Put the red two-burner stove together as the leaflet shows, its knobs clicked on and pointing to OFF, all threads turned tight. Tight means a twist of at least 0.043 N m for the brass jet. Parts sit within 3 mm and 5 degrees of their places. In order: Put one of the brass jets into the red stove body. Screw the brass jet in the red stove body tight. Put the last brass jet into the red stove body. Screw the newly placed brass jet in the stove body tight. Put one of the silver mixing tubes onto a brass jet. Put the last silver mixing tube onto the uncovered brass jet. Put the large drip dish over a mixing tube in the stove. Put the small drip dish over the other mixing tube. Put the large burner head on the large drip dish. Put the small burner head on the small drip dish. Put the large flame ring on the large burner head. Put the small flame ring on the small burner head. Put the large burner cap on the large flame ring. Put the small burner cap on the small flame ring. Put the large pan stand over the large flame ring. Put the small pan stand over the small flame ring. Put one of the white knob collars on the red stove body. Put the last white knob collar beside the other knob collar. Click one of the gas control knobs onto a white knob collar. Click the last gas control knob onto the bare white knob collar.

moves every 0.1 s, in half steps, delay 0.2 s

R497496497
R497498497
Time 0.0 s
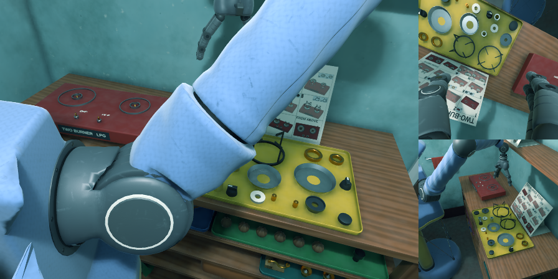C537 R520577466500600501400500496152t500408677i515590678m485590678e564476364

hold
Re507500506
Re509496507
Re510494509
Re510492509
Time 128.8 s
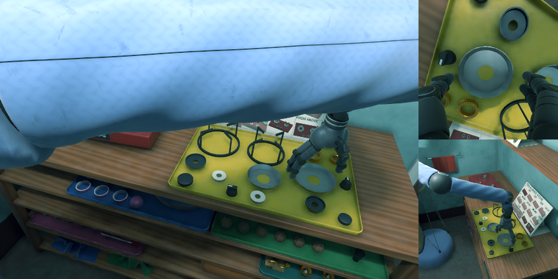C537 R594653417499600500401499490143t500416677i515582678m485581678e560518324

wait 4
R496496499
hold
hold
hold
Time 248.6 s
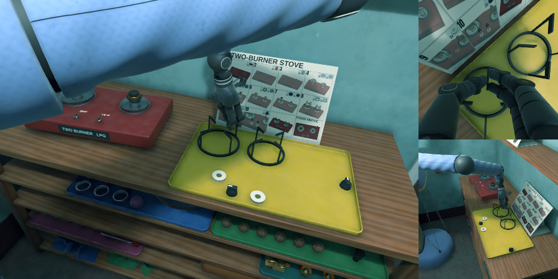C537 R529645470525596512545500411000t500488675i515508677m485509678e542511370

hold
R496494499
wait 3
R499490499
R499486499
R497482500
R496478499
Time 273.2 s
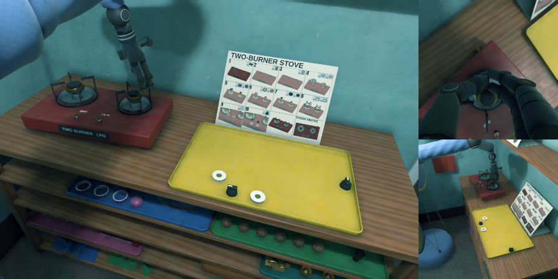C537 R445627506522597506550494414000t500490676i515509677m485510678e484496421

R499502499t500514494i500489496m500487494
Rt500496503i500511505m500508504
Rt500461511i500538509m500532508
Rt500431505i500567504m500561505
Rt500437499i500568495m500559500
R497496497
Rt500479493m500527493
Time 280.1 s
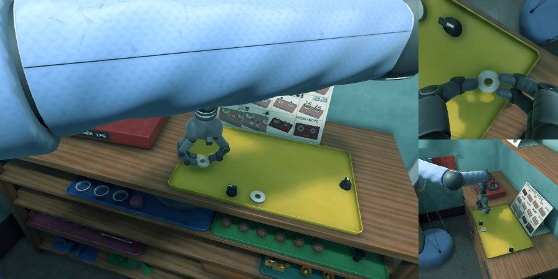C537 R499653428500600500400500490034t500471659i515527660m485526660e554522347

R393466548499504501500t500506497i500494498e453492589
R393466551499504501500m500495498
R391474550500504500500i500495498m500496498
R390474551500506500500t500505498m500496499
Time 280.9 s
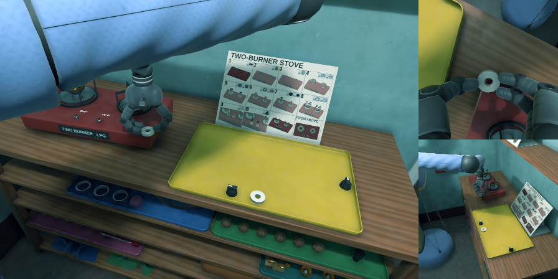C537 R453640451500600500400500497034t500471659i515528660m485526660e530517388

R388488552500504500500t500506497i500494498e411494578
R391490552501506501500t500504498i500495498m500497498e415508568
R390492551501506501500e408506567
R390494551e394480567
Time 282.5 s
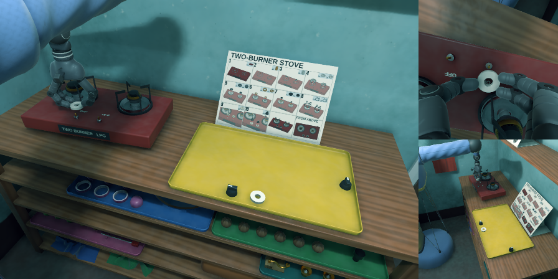C537 R386638483501600500400501507034t500471659i515527661m485526660e470510429

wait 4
R500498500
hold
hold
hold
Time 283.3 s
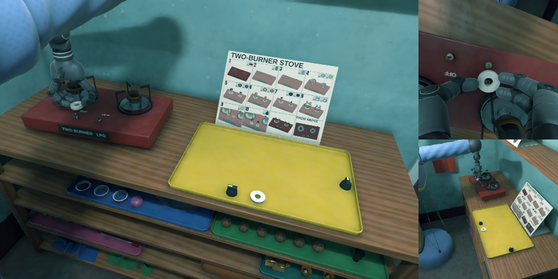C537 R386638484501600500400501507034t500471659i515527661m485526660e470511429

R497502486499500501500
R497504475
R499504470499500501500
R499506473497500503500
R499516482
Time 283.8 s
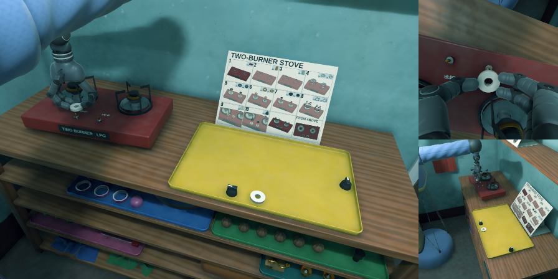C537 R386639481500600500400500507034t500471659i515527661m485526660e472511429

R497524489
R497522494
R496516499
R497514500
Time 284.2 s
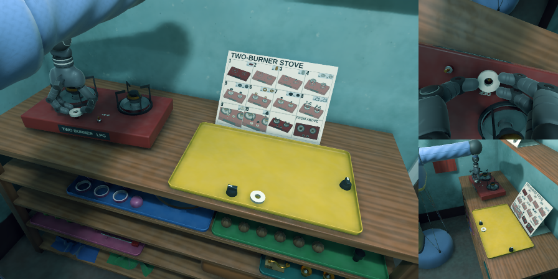C537 R387642477498600498400499507034t500471659i515527661m485526660e474514428

R499514499
R499510499
hold
hold
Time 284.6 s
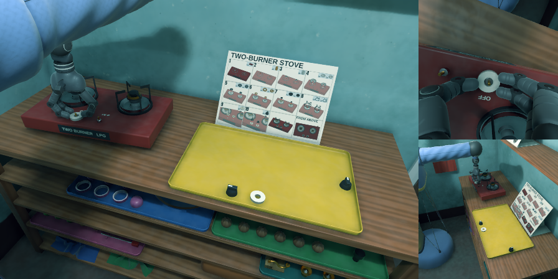C537 R386646477498600498400499507034t500471659i515528661m485526660e474517428

Ri500494497
Rt500506498m500496499
Ri500493497
R499500499
hold
Rt500505498i500495498m500497499
Rt500502499i500498499m500499499
R499498499t500499500i500501500m500501500
Rt500498500i500502500m500502500
R499496499t500496500i500504500m500504500
R499490499
R499482499i500502500m500503500e497486500
R506468494
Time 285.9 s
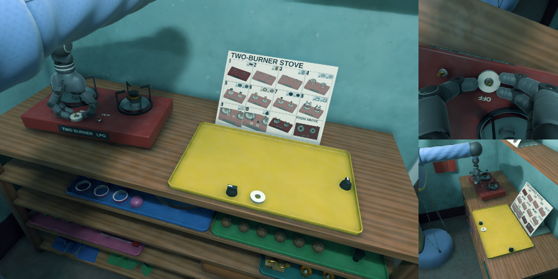C537 R387646477498600498400499507038t500469658i515530660m485528660e474517428

R517458489500502500500
R544464476500508500500
R569478462500512500500
R593488452500514500500e589488453
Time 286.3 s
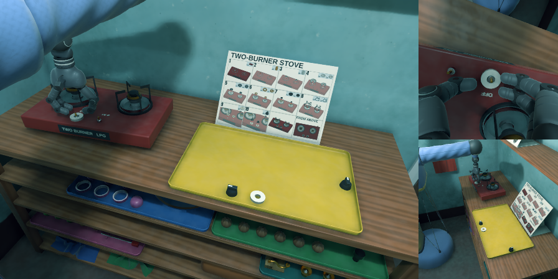C537 R389640476499600499400499507042t500467658i515532660m485531660e477512427

R609492445499516499500
R613494440499518499500
R612498439499518499500
R612502442499518499500e596502426
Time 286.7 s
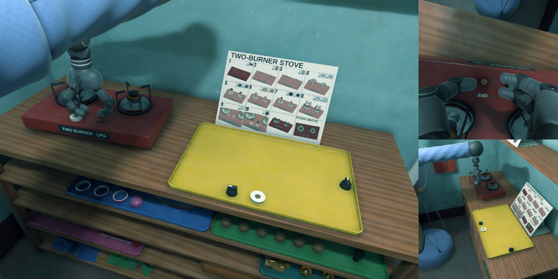C537 R408637466499600499402499518042t500467658i515532660m485531660e496509417

R612506442499518499500e593500421
R612508442500518500500e592502414
R612508442499518499500e586506411
R612508442499518499500e582508407
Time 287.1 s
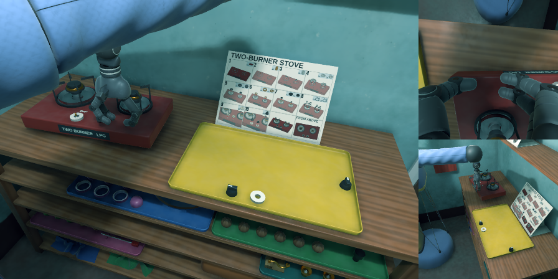C537 R433638454499600500405499531042t500467658i515532660m485531660e518509400

R610512441499516499500e578510402
R612510442500516497500e571508401
R612514442500518497500e568514395
R613512443500518500500e564512388
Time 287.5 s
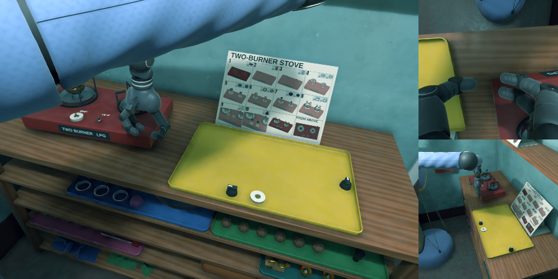C537 R459640441498600500410499543042t500467658i515532660m485531660e536510379

R612514442499518499500e555510394
R609514442500518497500e548512395
R609514442500518497500e544514391
R612516442499518499500e539514390
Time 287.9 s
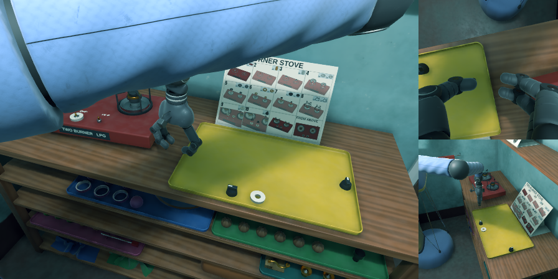C537 R484644428499600500417499555042t500467658i515532660m485531660e550512355

R612514445500516500500e532514391
R613516443500518497500e527512397
R609520442500518497500e520516404
R603516448500516497500e515516411
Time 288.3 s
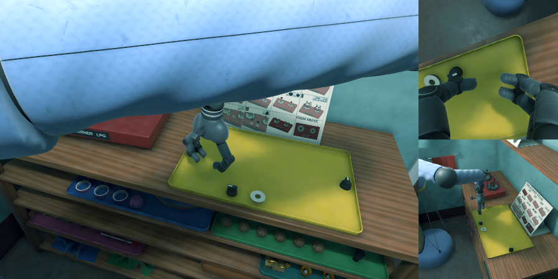C537 R509648416499600500425499566042t500467658i515532660m485531660e559515331

R595516450500514497500e511518421
R579512460500512497500e507510439
R559512469499510499500e504510459
R538508479499508499500e503506475
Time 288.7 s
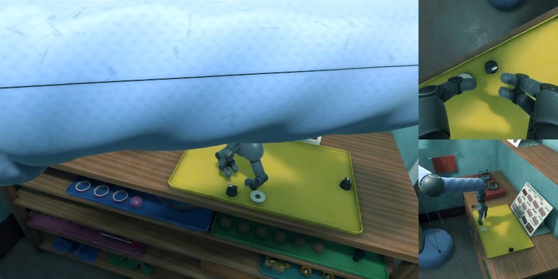C537 R533652404500600500433500574042t500467658i515532660m485531660e562518311

R525504486
R514502492501502499500
R508500494
hold
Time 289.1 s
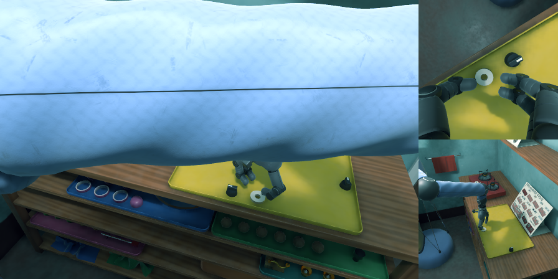C537 R543655399500600500438500578042t500467658i515532660m485531660e563519305

R499496499
hold
hold
hold
hold
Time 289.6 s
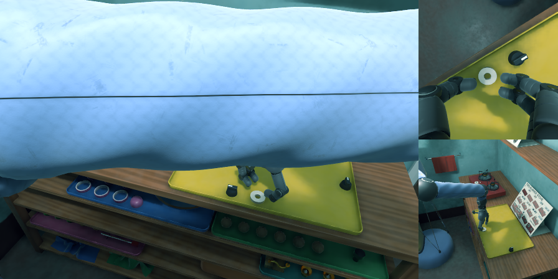C537 R545655398500600500438500578042t500467658i515532660m485531660e563519303

hold
R496496499
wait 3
R500516497
R503534497500502500500e500524508
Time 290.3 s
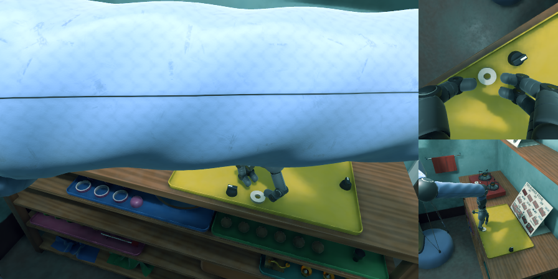C537 R544655398500600500438500578042t500467658i515532660m485531660e563519303

R501538499e500532508
R500532497e500528508
R497516497e500516503
hold
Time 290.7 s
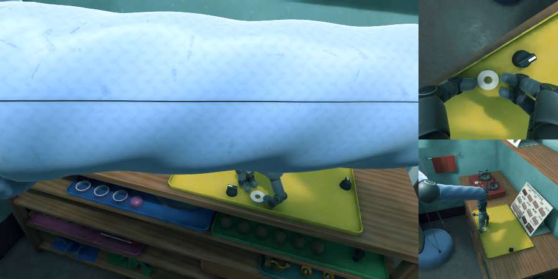C537 R545662398500600500439500579042t500467658i515532660m485531660e563523304

hold
hold
Rt500506500i500495500m500496500
Rt500507500m500495500
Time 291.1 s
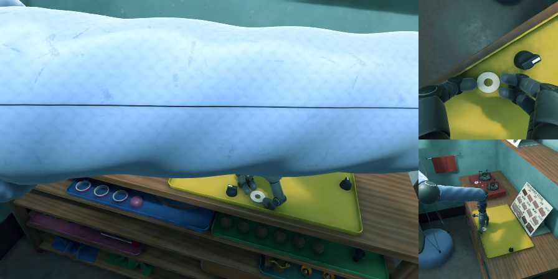C537 R545664397500600500439500579042t500467658i515532660m485531660e563525304

Ri500495500m500495500
Rt500498500i500499500m500499500
Rt500500499i500498499m500498499
Rt500503498i500496498m500497498
Rt500506498i500494498m500495498
hold
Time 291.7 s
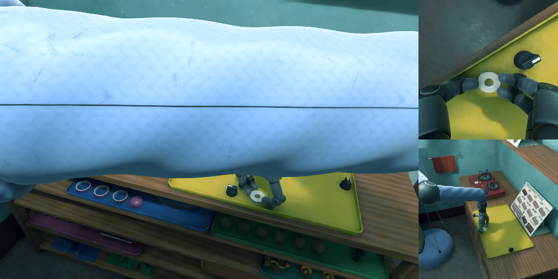C537 R545664397500600500439500579035t500471658i515527660m485528660e563525304

hold
R496478501m500495498
R490460504500498500500
R473450513499496499500
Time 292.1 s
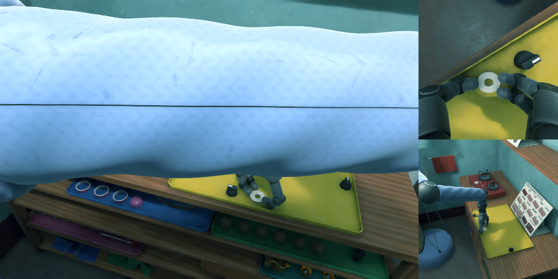C537 R545663397500600500439500579034t500471659i515527660m485527660e563525304

R452450526499492499500
R428458541500488500500
R410468551500484500500e492488574
R398474557499482501500e489482591
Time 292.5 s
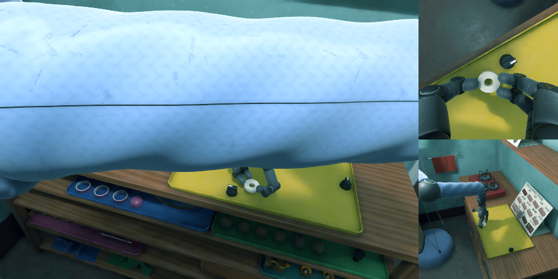C537 R538654402501600500435500576034t500471659i515527660m485527660e563522306

R394476561499482501500
R391480561500480500500
R393482560500482500500e475494602
R393482560500482500500e469492605
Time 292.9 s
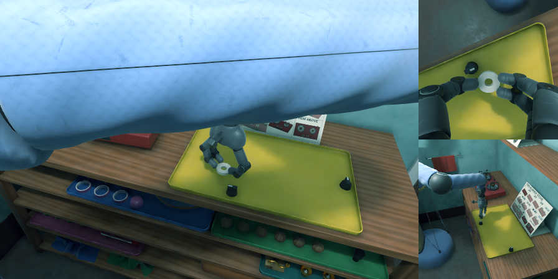C537 R516649415500600500426500567034t500471659i515527660m485527660e560519324

R394480561500482500500e465492603
R394480561500480500500e461496602
R394478561501480501500e456494598
R393482560500482503500e452498596
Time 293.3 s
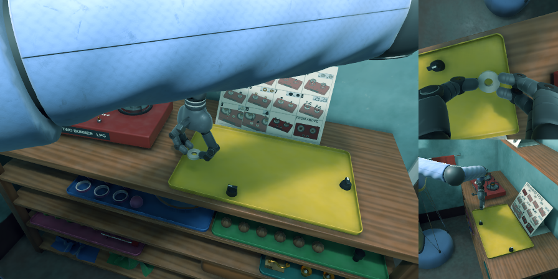C537 R493645428501600500417501556034t500471659i515527660m485527660e554517348

R394482561500482500500e446494599
R393480562500482500500e439494598
R391480561501482501500e438496591
R393484560501480501500e431500589
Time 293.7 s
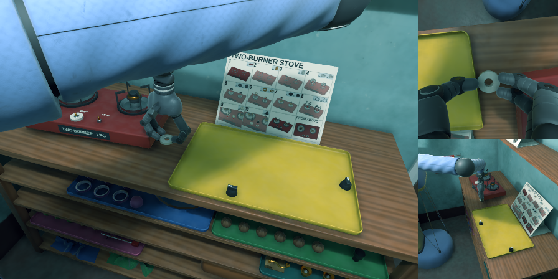C537 R470641442501600500410501543034t500471659i515527660m485527660e542515371

R393480562501480501500t500507497m500495499e425494589
R391488561500482500500e422502586
R394486561500482500500e419500581
R394490558500482500500e414502578
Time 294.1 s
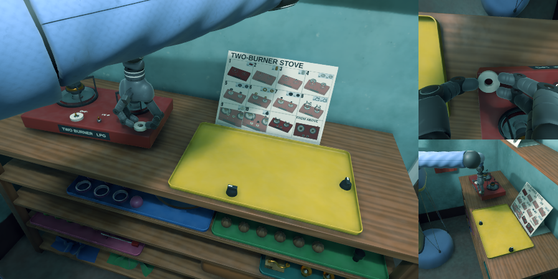C537 R446639456500600500405500530034t500471659i515527660m485527660e526513391

R397492558503482500500e417498569
R405494552501484501500e411470564
R421498545501486501500e419470552
R436496538503488500500e439490538
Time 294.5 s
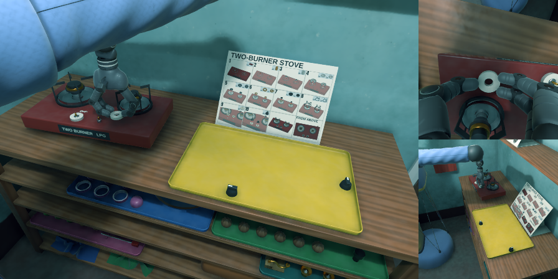C537 R424637469500600499401500517034t500471659i515527661m485527661e507512409

R451500527501492501500e456504527
R465500518501494501500e466506520
R476498513e479508513
R483498506501498501500
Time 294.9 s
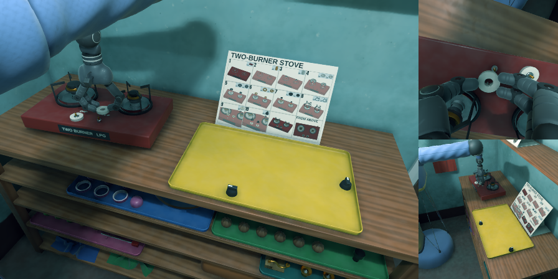C537 R411637477500600499400500509034t500471659i515527661m485527661e492508418

R487498504500498500500
R493498501501498499500
hold
hold
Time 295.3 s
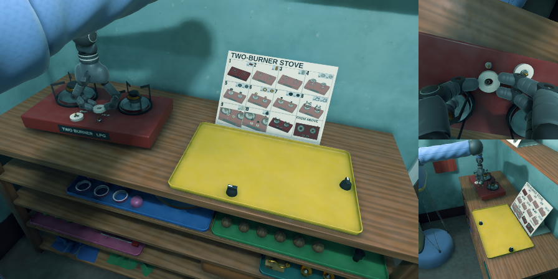C537 R408637478500600500400500507034t500471659i515527661m485527661e489508420

hold
hold
hold
hold
R497500500
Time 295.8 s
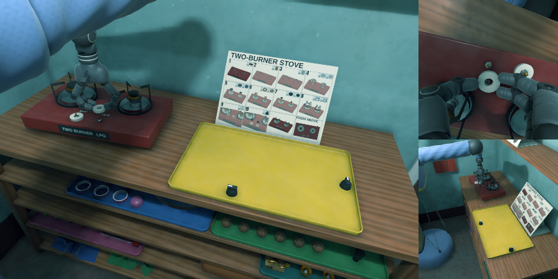C537 R408638478500600500400500507034t500471659i515527661m485527661e489508421

hold
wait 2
R497500486
R499502473
R500504469
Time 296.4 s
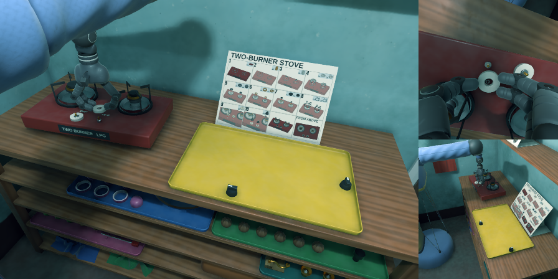C537 R408638479500600500400500507034t500471659i515527661m485527661e489508421

R499506470
R497514477
R499520487500500500500
R499522496
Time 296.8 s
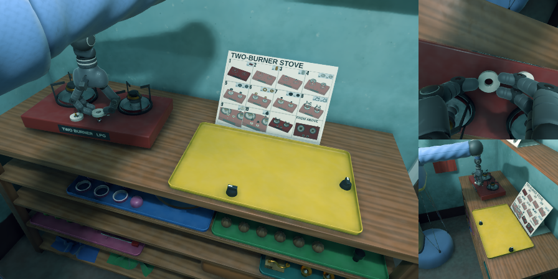C537 R408639473500600501400500507034t500471659i515527661m485527661e491509419

R499518499
R499516499
R499514499
hold
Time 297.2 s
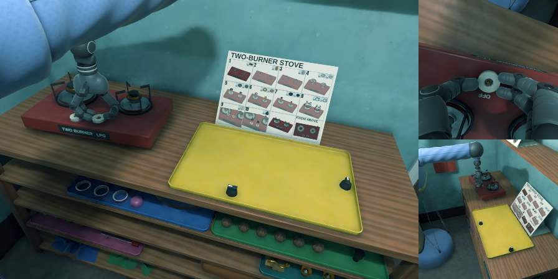C537 R408644471500600501400500507034t500471659i515527661m485527661e492513419

hold
hold
hold
hold
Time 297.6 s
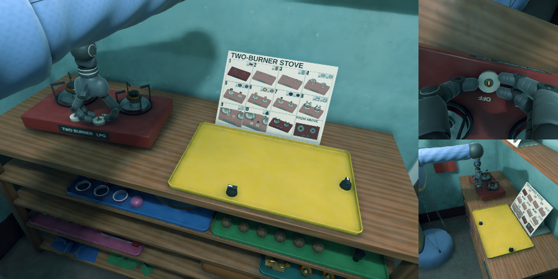C537 R408646471500600501400500507034t500471659i515527661m485527661e492514419

Rt500503498i500497499m500498499
Rt500499500i500499500m500499500
Rt500498500i500502500m500502500
R496496499t500497500i500503500m500503500
R497488500t500497500i500504500m500504500
R499482499i500503500m500503500e501488499
R499482499e501488499
R497484497e501492499
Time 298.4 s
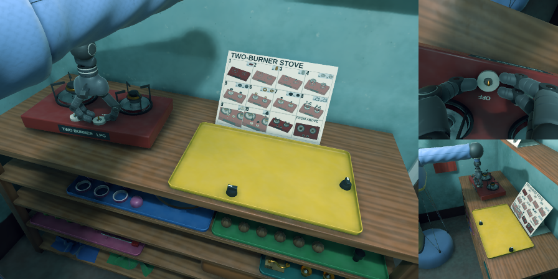C537 R408645472500600501400500507040t500468659i515530661m485530661e492514419

hold
hold
hold
R508482494500496500500t500510500i500491499m500491499
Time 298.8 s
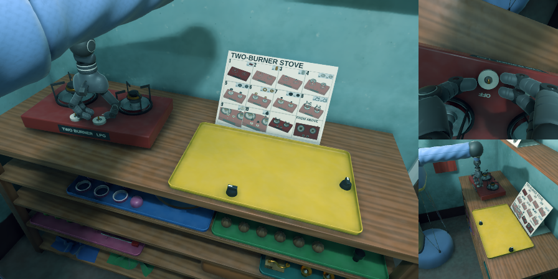C537 R408642471500600501400500507042t500467659i515531661m485531661e492511419

R524470484500490500500t500513500i500487499m500487499
R552476467500482500500t500502499i500499499m500499499
R576492452500474500500t500500499i500500499m500500499e566482453
R595500442500468500500t500498500i500496500m500496500e585480438
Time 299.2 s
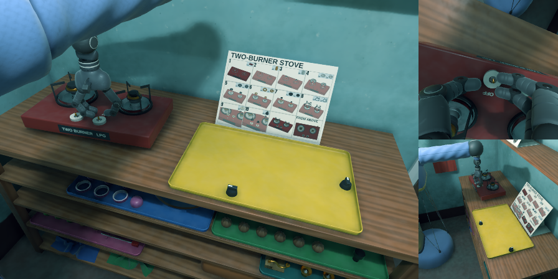C537 R412639469500600501400500502023t500477659i515523660m485522660e495509417

R602504438500464500500t500502500i500496500m500496500e590488429
R606510433499464501500t500504500i500496500m500496500e586494425
R605512435497464500500t500505500i500497500m500497500e583494422
R605514435499462499500e576494421
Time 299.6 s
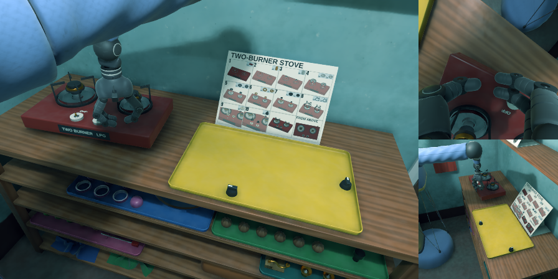C537 R434640456500600501403500477023t500475658i515521660m485521660e512505404

R605516435500462500500t500499500i500499500m500499500e573498415
R605518435500464500500t500502498i500497499m500497499e572504411
R606516436499464499500t500499500i500499500m500499500e571504409
R606516436499464499500t500502499i500498499m500498499e565504407
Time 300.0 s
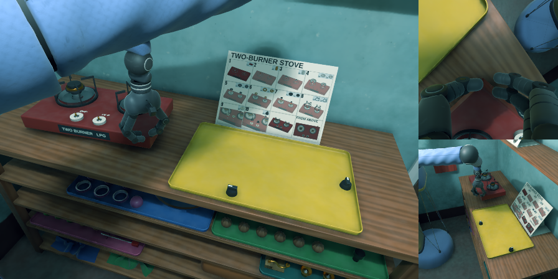C537 R458644442499600501413500450018t500479658i515519660m485519660e530503386

R606516436500464500500t500500501i500500501m500500501e561502400
R606514436500464500500t500503500i500498500m500498500e555502400
R607508435501462499500t500501501i500501501m500501501e551500395
R605506435500462497500e547502394
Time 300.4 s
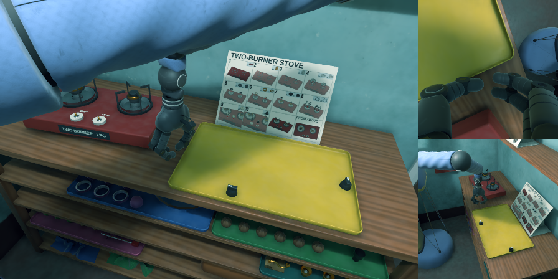C537 R482648428499600500430500428015t500480658i515517660m485517660e544503365

R606504433499464499500
R600500442500466500500e544534380
R592500445501468499500e539558378
R575500453500474497500e530564397
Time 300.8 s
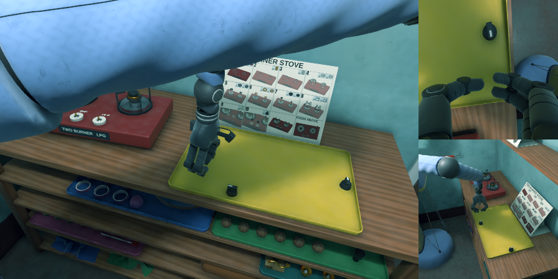C537 R506649414499600500453500412015t500481659i515518660m485518660e555503341

R558500465500480497500e516550428
R537500477499486499500e508530455
R521496487499490499500e506516472
R514496492500494497500e504512479
